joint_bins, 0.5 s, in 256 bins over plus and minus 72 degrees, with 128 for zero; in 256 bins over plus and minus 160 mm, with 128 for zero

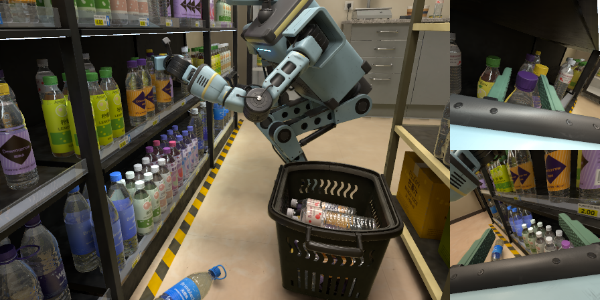R joints 27 2 -36 129 -11 -24 0, 484 20 548, 86 52 -4, 52 -86 1, 110. L joints 93 22 -34 90 112 -42 -55, 690 19 738, 29 -95 11, -96 -29 1, 46. Torso joints 70. Base. Camera 742 1393 843, -21 -91 -35, -97 23 -2

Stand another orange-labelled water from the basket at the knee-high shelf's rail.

128 128 128 128 128 128 128 255 118 144 137 140 137 122 127 107 129 128 128 128
